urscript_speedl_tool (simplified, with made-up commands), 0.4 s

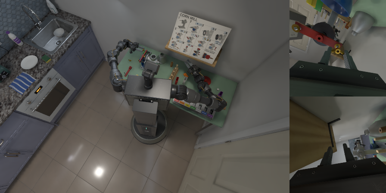R 361 1254 881, -55 -25 80, -24 96 13, 34. L -85 1319 1101, 88 0 -47, 45 25 85, 39. Base. Camera 1489, -4 92 38, 100 5 0

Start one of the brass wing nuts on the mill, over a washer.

right: speedl(in_tool([0.000, 0.000, 0.000, 0.00, 0.00, 0.00]), a=5)
right: rq_move(176)
left: speedl(in_tool([0.000, 0.000, 0.000, 0.00, 0.00, 0.00]), a=5)
left: rq_move(188)
set_base([0.000, 0.000, 0.000])
